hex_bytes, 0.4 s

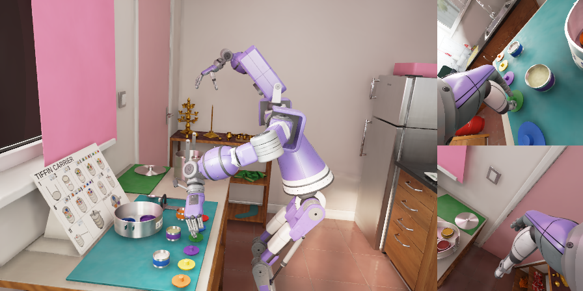R -63 143 1968, 0 100 0, -99 0 10, 96, tips 15 -12 123, 21 106 124, 4 106 125, -13 107 122. L -49 588 1040, 22 98 -2, 9 0 100, 3, tips 15 -33 123, 16 -59 125, 7 -45 66, -10 -42 58. Base. Camera 623, 1 24 97, 100 -6 0

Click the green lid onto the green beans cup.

80080080080080080000080080080080080080080080080080080080085E92E5C38668039CDFFF800800800800800800800800800800800800800800800
